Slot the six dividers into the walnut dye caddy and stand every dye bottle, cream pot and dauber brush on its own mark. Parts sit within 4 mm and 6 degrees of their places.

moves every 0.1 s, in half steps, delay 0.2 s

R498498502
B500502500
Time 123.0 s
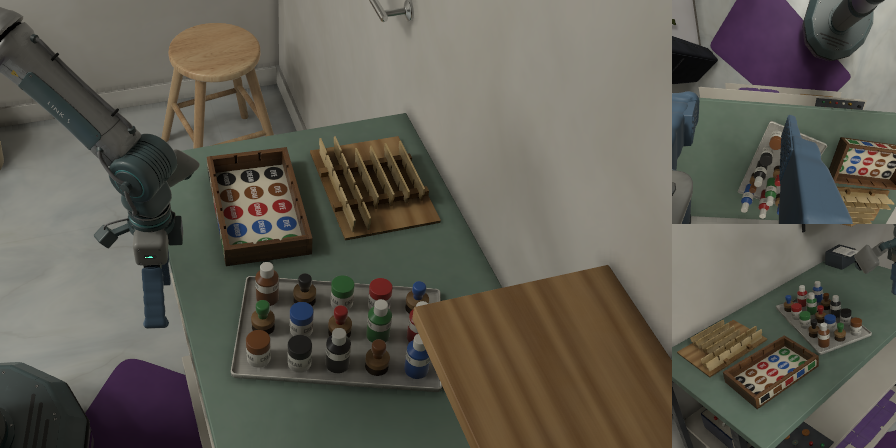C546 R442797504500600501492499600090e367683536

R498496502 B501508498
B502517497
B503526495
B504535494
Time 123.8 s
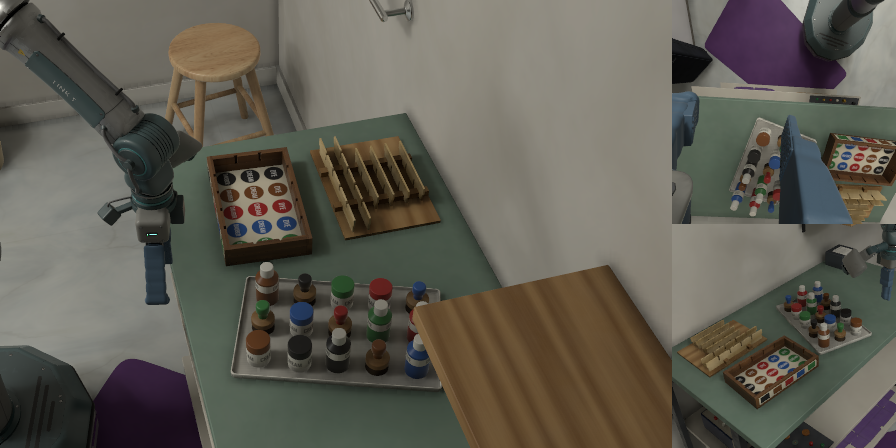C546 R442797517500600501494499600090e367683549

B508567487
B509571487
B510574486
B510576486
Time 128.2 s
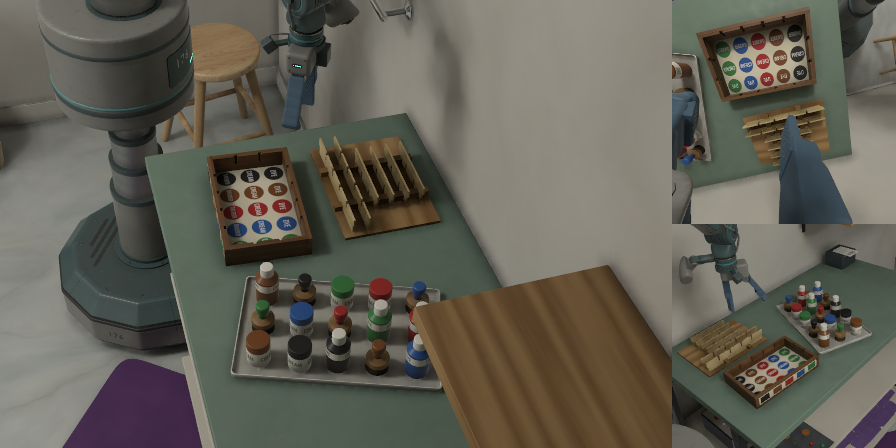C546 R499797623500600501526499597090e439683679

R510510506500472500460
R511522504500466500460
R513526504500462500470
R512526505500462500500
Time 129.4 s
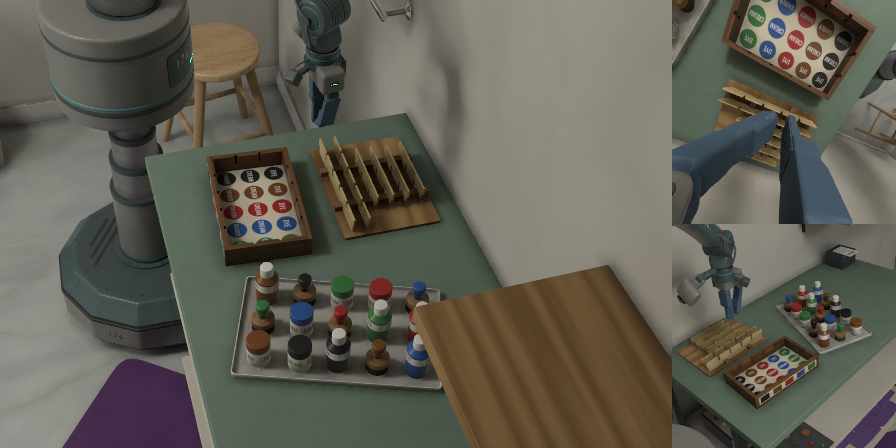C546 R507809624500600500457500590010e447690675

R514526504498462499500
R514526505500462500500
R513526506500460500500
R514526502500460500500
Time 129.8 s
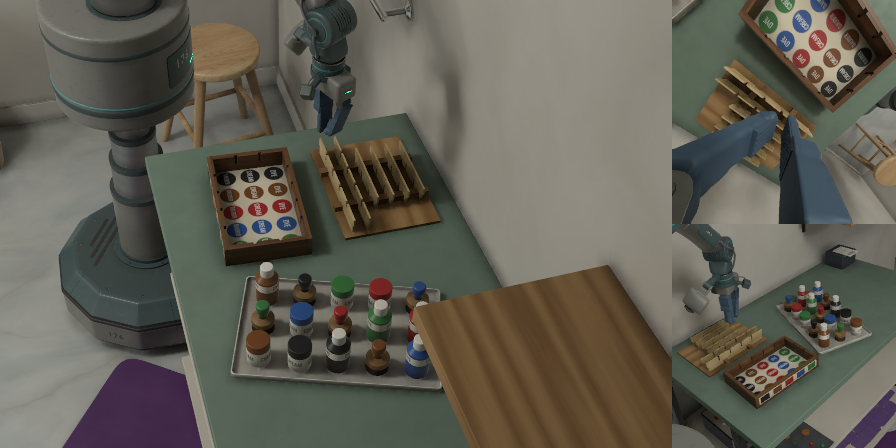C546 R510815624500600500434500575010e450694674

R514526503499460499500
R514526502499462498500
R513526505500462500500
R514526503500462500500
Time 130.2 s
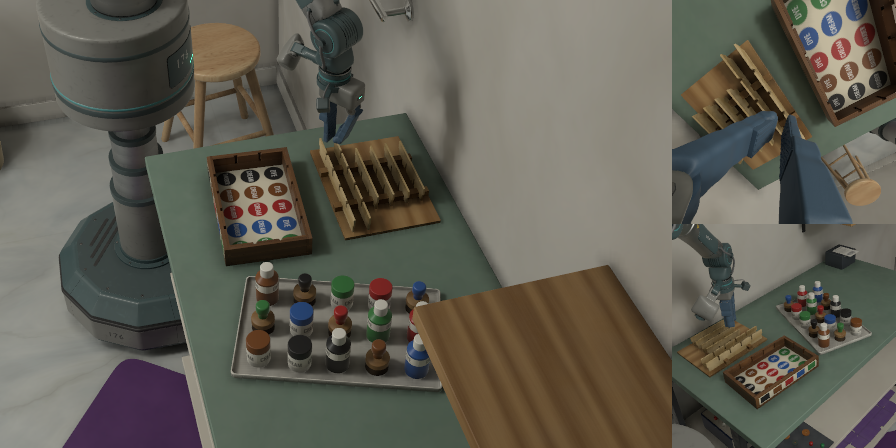C546 R513821624500600500416500554010e454698672

R515526503500460500500
R514526503500460500500
R514526504500460500500
R514526505499462498500
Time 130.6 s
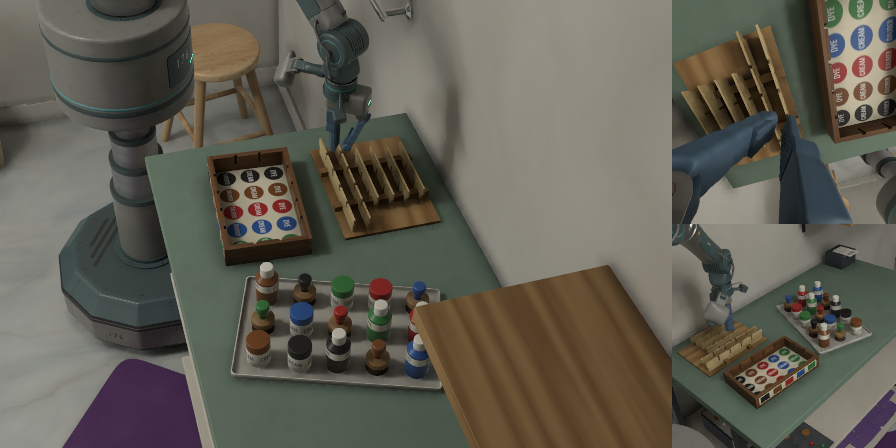C546 R516827624500600501404500529010e457703671

R515526505498462498500
R515526504498462500500
R516526503500460500500
R512524502500464500500
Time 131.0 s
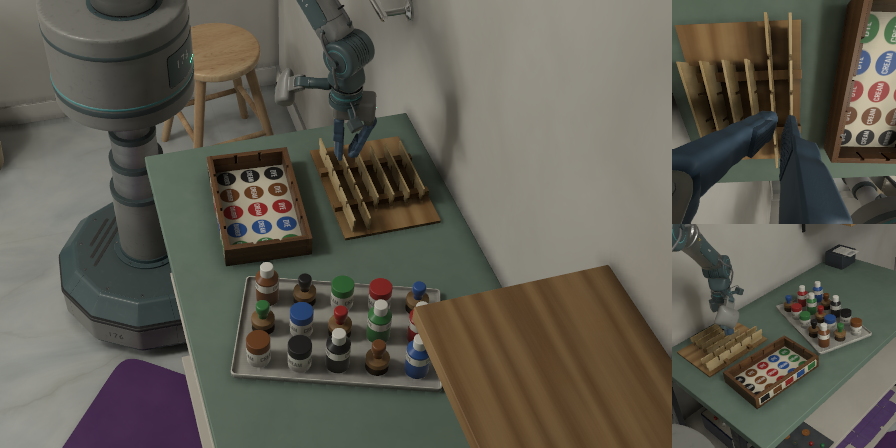C546 R519833625500600500400500502010e460707670

R510524503500468498500
R510526503498474500500
R505528503500482500500
R503518503500490500500
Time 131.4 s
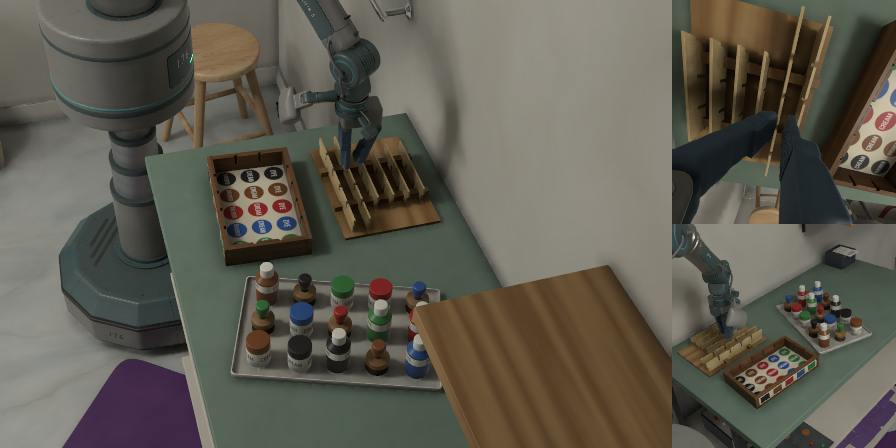C546 R522838625500600501403500477010e463712669

R499506502
hold
hold
hold
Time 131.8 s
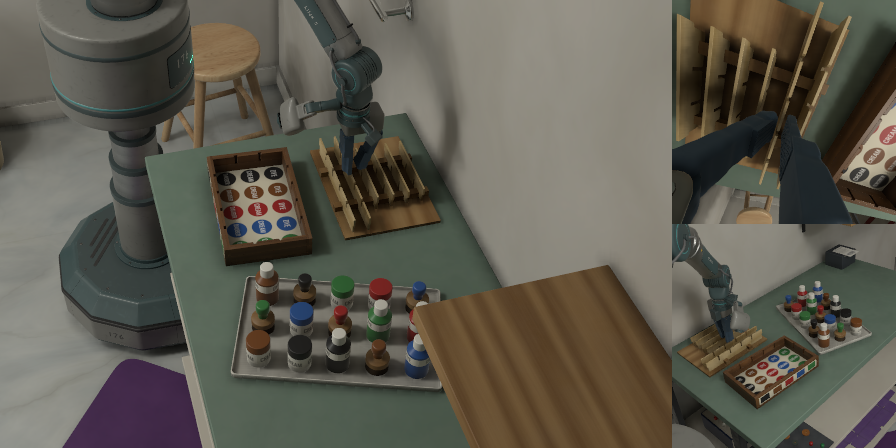C546 R523842625500600501404500471010e465715668

hold
R499494504
hold
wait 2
R499508496498502499500
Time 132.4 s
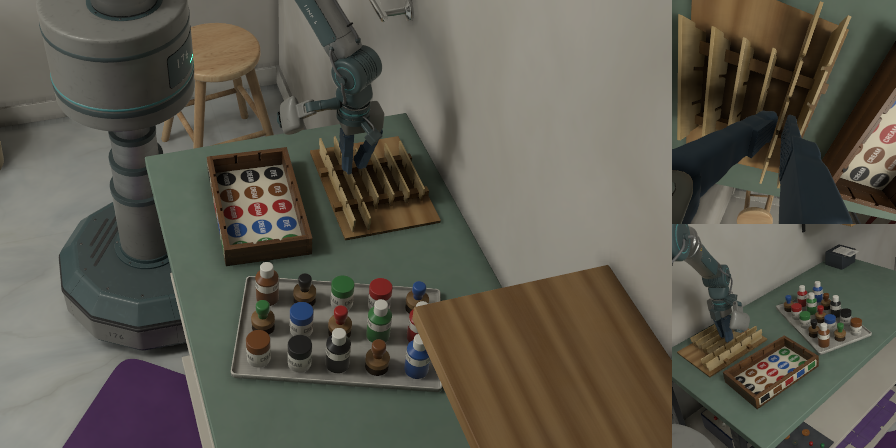C546 R523841625500600501404500471010e465715669

R498518491
R498530491
R499532498
R497532503
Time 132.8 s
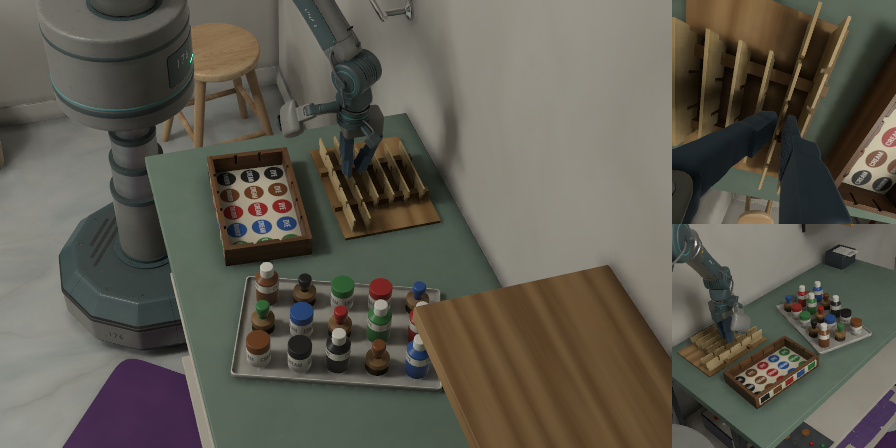C546 R523844624500600500404500472010e465717668

R499524504
R501516502
R503508503
R501502502
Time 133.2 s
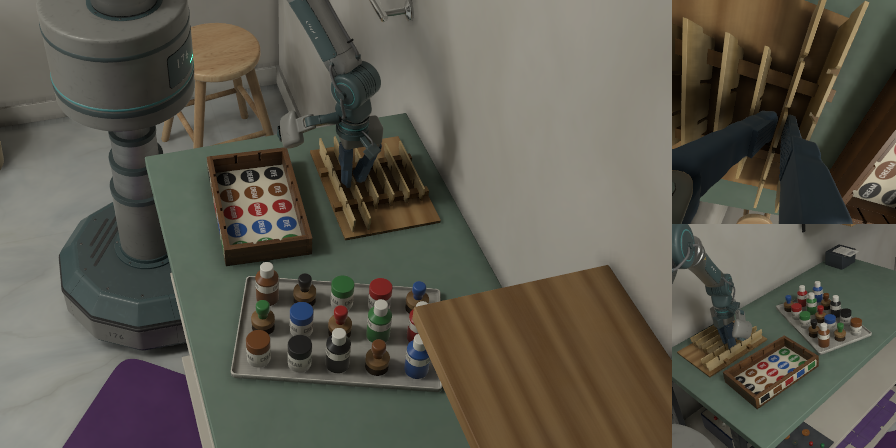C546 R523851624500600500404500472010e467721666

R499500504
hold
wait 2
R499496502500500500490
hold
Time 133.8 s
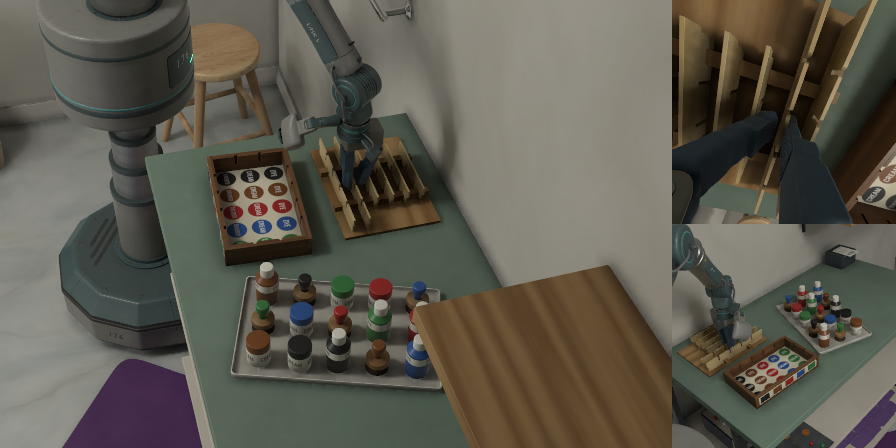C546 R524852624500600500404500472010e467722666

hold
hold
hold
hold
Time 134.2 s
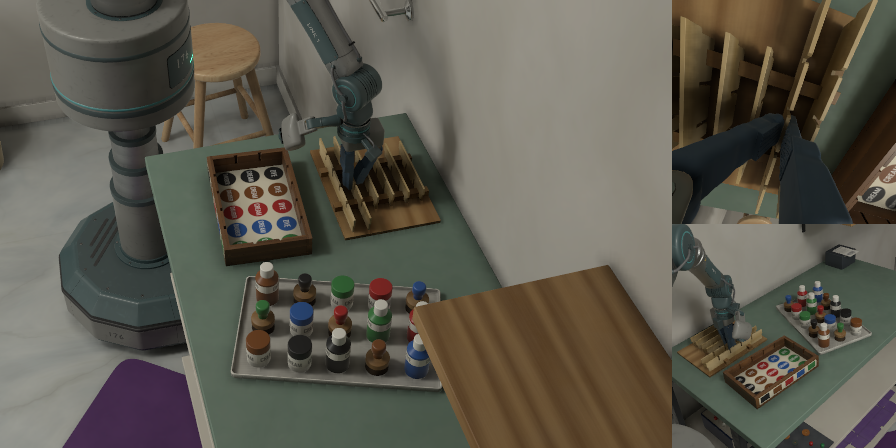C546 R524852624500600500404500472003e467722666

R498478501
R498458501
R496434501
R490426499
R469436493502502501500
R446458484
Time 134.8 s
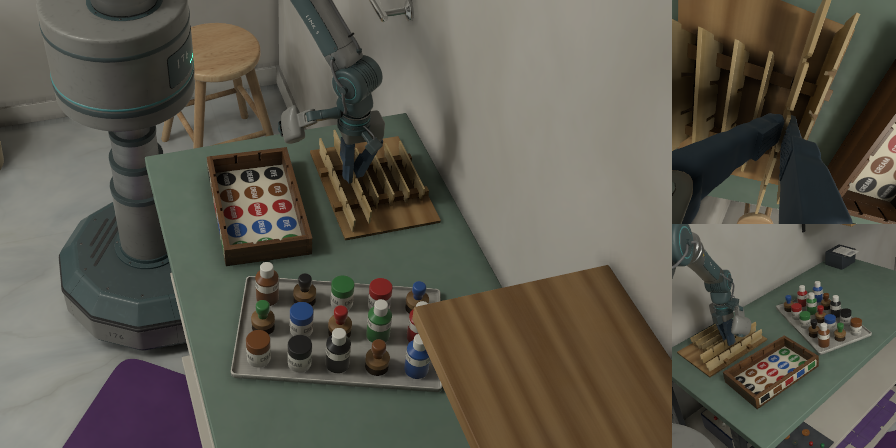C546 R524845624500600500404500472003e466718667

R420480475502504501500
R403490469502504501500
R390496463504506501500
R388496464
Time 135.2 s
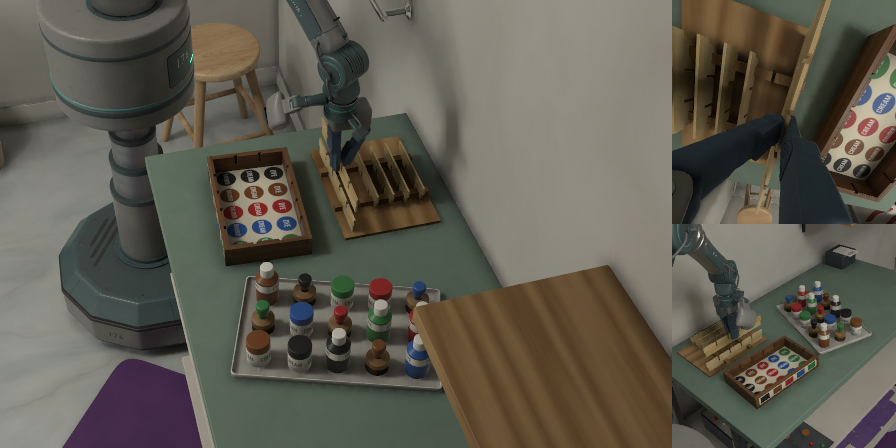C546 R514836620500600501404500473003e459709667

R391496465501504502500
R403498469501504502500
R423506477
R446514483500502502500
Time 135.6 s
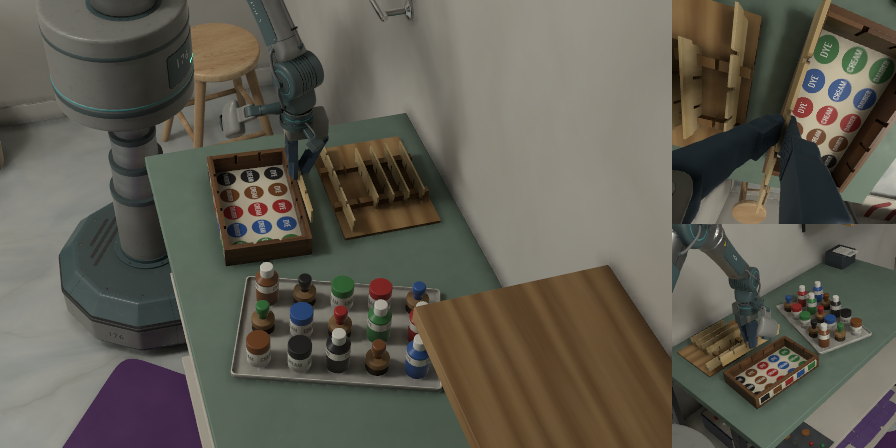C546 R493836613500600503403501476003e448703661

R471512493
hold
hold
hold
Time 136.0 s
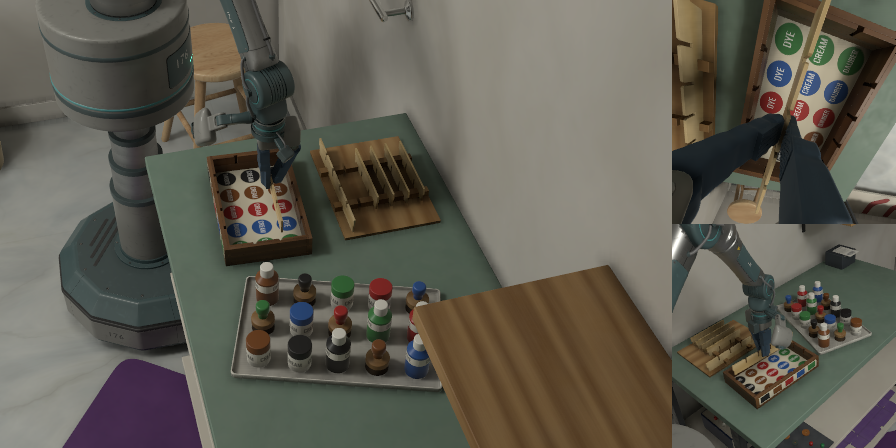C546 R481838608500600503402500478003e442702657

R500502502
R500510500500502502500
R500516500
R500516502
